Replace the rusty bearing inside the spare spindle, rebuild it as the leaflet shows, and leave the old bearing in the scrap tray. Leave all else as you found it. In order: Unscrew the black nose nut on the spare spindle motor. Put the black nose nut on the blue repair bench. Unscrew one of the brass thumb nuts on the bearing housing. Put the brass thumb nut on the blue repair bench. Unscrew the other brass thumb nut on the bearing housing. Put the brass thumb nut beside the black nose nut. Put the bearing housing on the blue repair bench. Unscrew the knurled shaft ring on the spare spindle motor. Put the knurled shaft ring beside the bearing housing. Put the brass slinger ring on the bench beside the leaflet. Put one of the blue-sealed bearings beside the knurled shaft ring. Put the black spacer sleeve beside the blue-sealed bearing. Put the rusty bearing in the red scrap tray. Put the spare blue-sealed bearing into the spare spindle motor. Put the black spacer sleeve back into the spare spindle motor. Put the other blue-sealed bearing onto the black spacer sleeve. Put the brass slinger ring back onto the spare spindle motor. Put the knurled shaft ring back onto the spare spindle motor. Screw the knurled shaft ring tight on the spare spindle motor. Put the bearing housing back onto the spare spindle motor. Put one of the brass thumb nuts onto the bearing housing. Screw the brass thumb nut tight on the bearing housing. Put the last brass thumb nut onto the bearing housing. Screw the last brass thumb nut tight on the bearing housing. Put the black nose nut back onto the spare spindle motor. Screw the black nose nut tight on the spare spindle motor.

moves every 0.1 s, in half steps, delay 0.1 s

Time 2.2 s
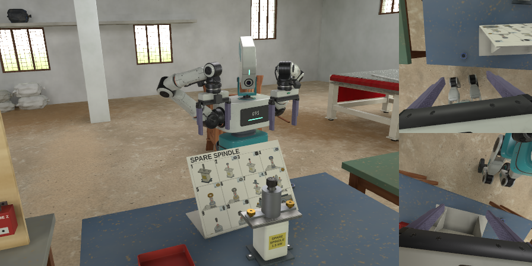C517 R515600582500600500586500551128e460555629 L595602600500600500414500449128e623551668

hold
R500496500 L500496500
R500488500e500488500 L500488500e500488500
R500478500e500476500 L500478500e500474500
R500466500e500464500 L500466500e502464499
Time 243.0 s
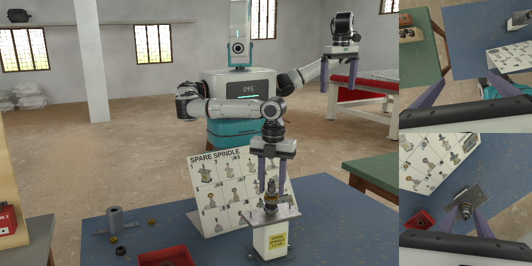C517 R555618471500600500597500476048e491556512 L639557568500600500406500466128e670523628

R500500500501390502460
R500498500500432500460
R500500500500476500460
hold
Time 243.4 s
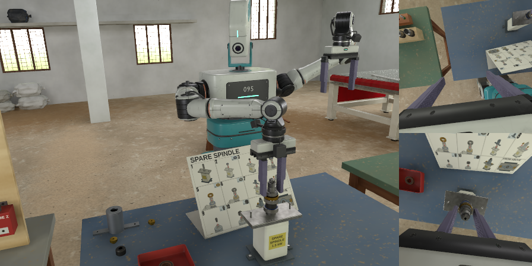C517 R555618471500600500592500539048e492556512 L639557568500600500406500466128e670523628

R500500500500500500461
hold
R500500500500508500500
R500500500500550500500
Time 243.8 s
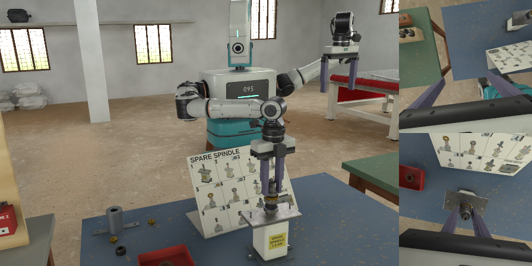C517 R555618471500600500592500538037e491556512 L639557568500600500406500466128e670523628

R500500500500594500500
R500500500500614500500
R500500500500618500500
R500500500500620500500
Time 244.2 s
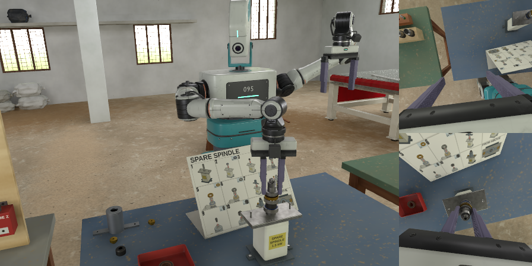C517 R555618471500600500596500471037e492556512 L639557568500600500406500466128e670523628

R500500500500620500500
R500500500500618500500
R498500501500618500500
R498500501500618500500
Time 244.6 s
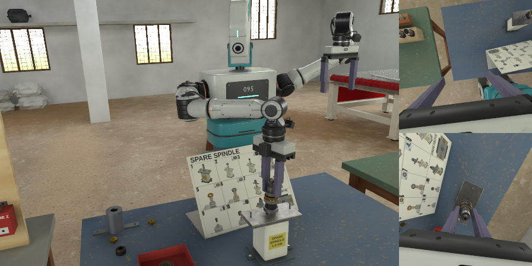C517 R555618471500600500537500407037e492556512 L639557568500600500406500466128e670523628

R498500501500618500500
R498500501500618500500
R498500501500618500500
R498500501500620500500e498494501
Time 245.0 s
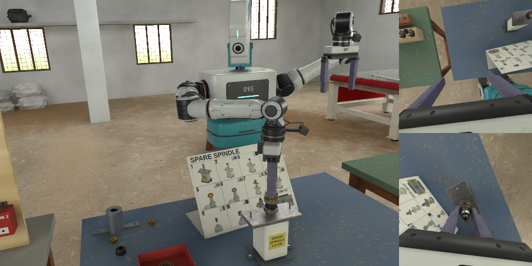C517 R555618471500600500450500413037e492557512 L640557568500600500406500466128e670523628

R498500501500620500500
R499500503500618500500
R499500503500618500500
R499502503500618500500
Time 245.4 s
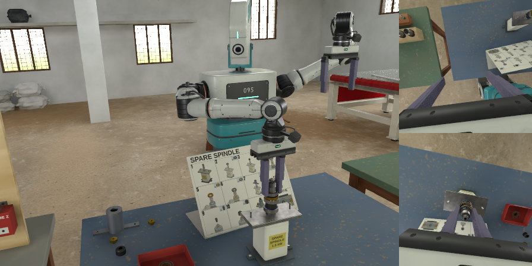C517 R555618471500600500401500485037e492556512 L639557567500600500406500466128e669523627

R501502502500618500500
R501502502500618500500
R501502502500618500500
R501502502500618500500
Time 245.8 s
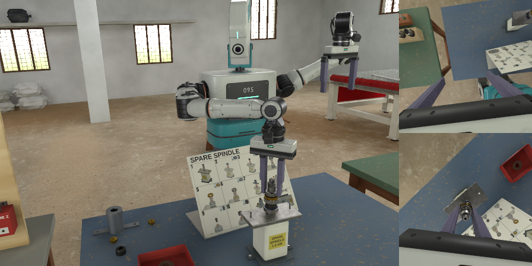C517 R555618471500600500426500568037e492556512 L639557568500600500406500466128e669523627

R501502502500610500500
R501502502500570500500
hold
R500502500500504500500
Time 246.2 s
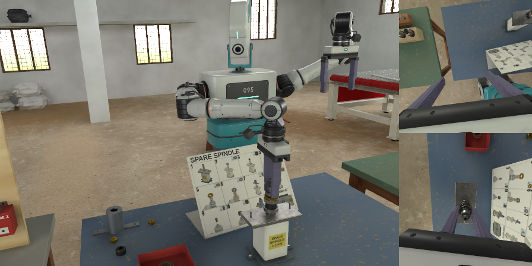C517 R555618471500600500482500598037e492556512 L639557568500600500406500466128e669523627

hold
R501502502500500500511
hold
hold
hold
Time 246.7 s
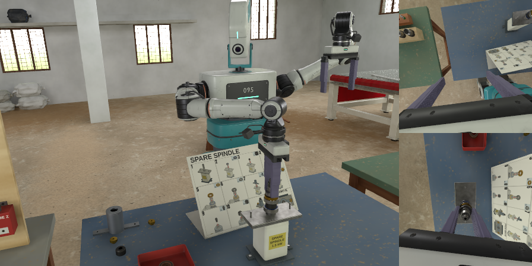C517 R555618471500600500483500598038e492556512 L639557568500600500406500466128e669524627

R500500500
R499498498
R499498498500490500500
R500500500500450500500
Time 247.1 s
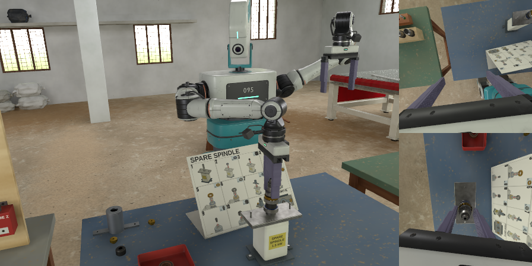C517 R554618471500600500479500598048e492556512 L639557568500600500406500466128e669524627

R500500500500406500500
R500500500500386500500
R500500500500382500500
R500500500500382500500
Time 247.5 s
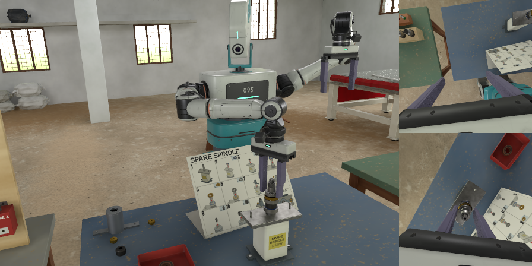C517 R554618472500600500416500555048e492556512 L639557568500600500406500466128e669523627

R500500500500382500500
R500500500500382500500
R500500500500382500500
R500500500500380500500
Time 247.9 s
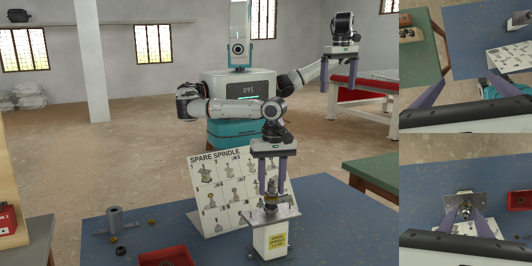C517 R555618472500600500405500469048e492556512 L639557568500600500406500466128e669523627

R500500500500380500500
R500500500500382500500
R500500500500382500500
R500500500500382500500
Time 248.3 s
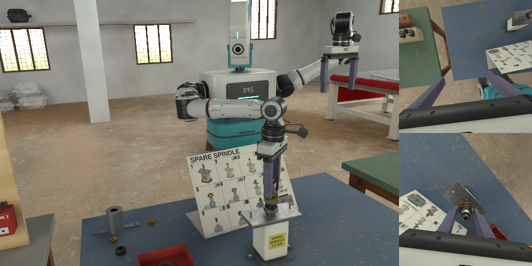C517 R555618472500600500466500406048e491556512 L639557568500600500406500466128e669523627

R500500500500382500500
R499500498500382500500
R499500498500382500500
R500500500501382502500
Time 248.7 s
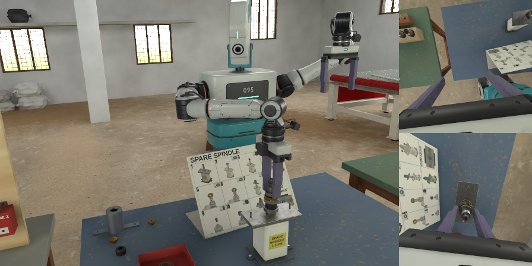C517 R554618471500600500552499414048e491556512 L639557568500600500406500466128e669523627

R500500500501382502500
R500500500500382500500
R500500500500382500500
R500502500500382500500
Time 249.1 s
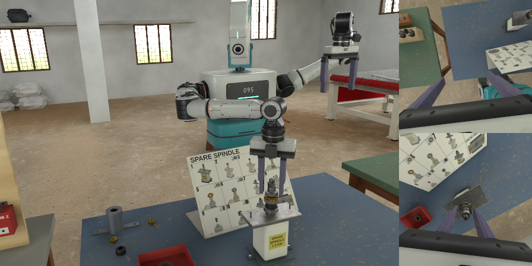C517 R554618471500600500599500487048e491556512 L639557568500600500406500466128e669523627

R500500500500390500460
R500500500500432500460
R500500500501476502460
R500500500501496502463
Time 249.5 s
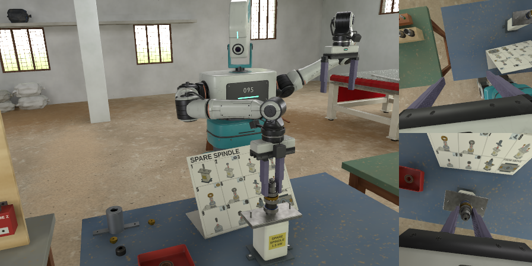C517 R555618471500600500592500539036e492557512 L639557568500600500406500466128e669523627

R500500500500508500500
R500500500500550500500
R500500500500594500500
R500500500500614500500
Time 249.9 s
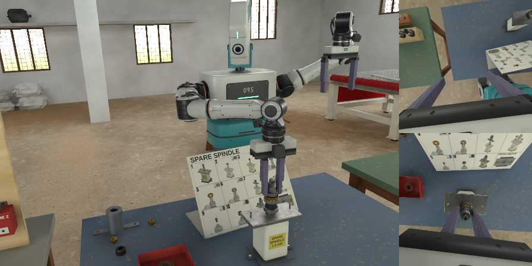C517 R555618471500600500600500504036e492557512 L639557568500600500406500466128e669523627

R500500500500618500500
R500500500500620500500
R500500500500620500500
R500500500500618500500
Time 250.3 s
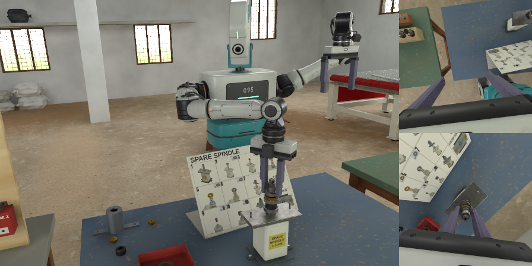C517 R555618471500600500565500424036e492557512 L639557568500600500406500466128e669523627

R500500500500618500500
R498500501500618500500
R498500501500618500500
R498500501500618500500
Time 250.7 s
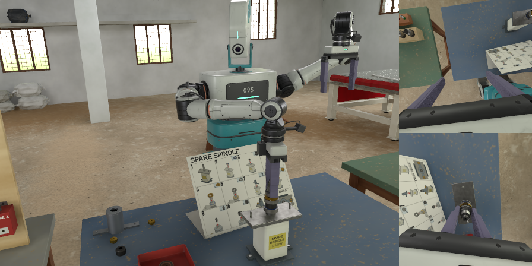C517 R555618471500600500482500402036e492557512 L640557568500600500406500466128e669523627

R498500501500620500500
R498500501500620500500e498490501
R498500501500618500500
R498500501500618500500
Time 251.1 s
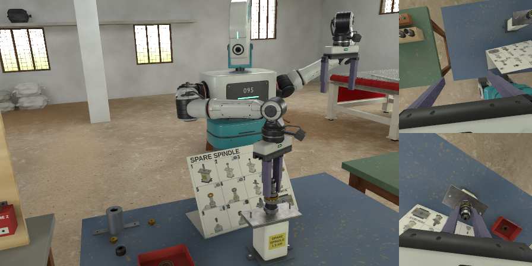C517 R555618471500600500412500453036e491556512 L640557568500600500406500466128e669524627

R499500503500618500500
R501500502500618500500
R501500502500618500500
R501500502500618500500
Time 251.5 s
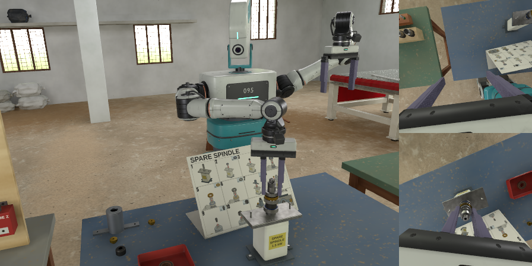C517 R555618471500600499408500540036e492556512 L639557568500600500406500466128e669524627

R501500502500618500500
R501502502499620498500
R500502500499612498512
R500500500500568500500
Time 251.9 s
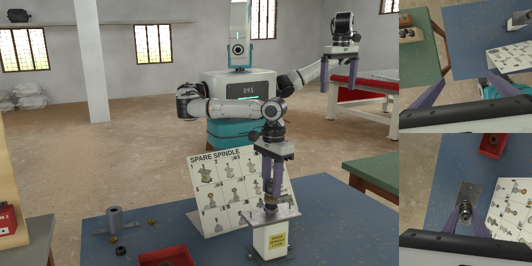C517 R555618471500600500472500596036e492556512 L639557568500600500406500466128e669524627

R500500500500524500500
hold
hold
R500500500
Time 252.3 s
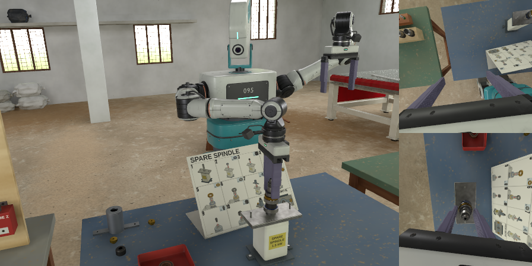C517 R555618471500600500482500598048e492556512 L639557568500600500406500466128e669524627

R500500500500492500500
R500500500500450500500
R500500500500406500500
R500500500500386500500
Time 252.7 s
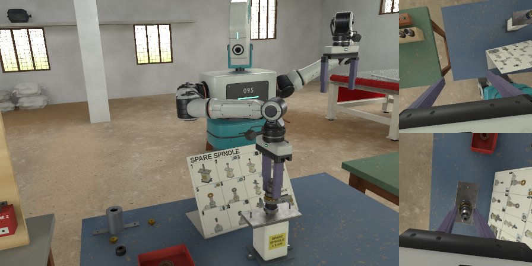C517 R555618471500600500448500585048e492556512 L639557568500600500406500466128e669524627

R500500500500382500500
R500500500500380500500
R500500500500380500500
R500500500500382500500
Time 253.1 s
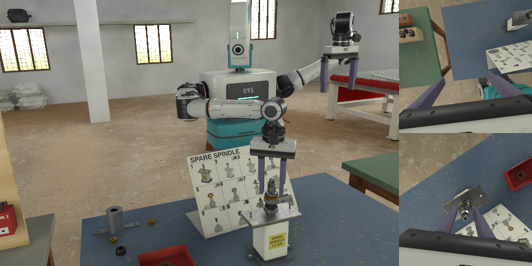C517 R555618471500600500401500512048e492556512 L639557568500600500406500466128e669524627

R500500500500382500500
R500500500500382500500
R500500500500382500500
R500500500500382500500
